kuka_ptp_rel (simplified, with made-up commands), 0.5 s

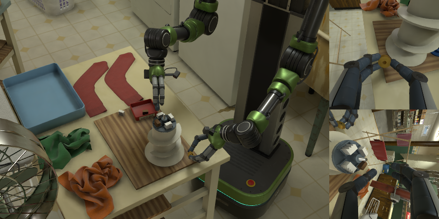R joints -3 8 106 13 -89 -38, 637 -85 266, 70 60 -39, 24 32 92, 31, tips 0 -25 146, 12 23 147, -12 24 147. L joints 0 12 64 62 -80 18, 607 56 65, 59 -48 -64, -63 -77 0, 18, tips 0 21 145, 12 -16 146, -12 -13 146. Torso joints 745. Base. Camera 1493 619 1309, -56 -44 -70, -62 79 0

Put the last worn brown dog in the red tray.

R: PTP_REL {A1 -5.69, A2 2.87, A3 -0.63, A4 1.86, A5 -6.84, A6 42.40}
R: GRIP(31.4)
L: GRIP(2.5)
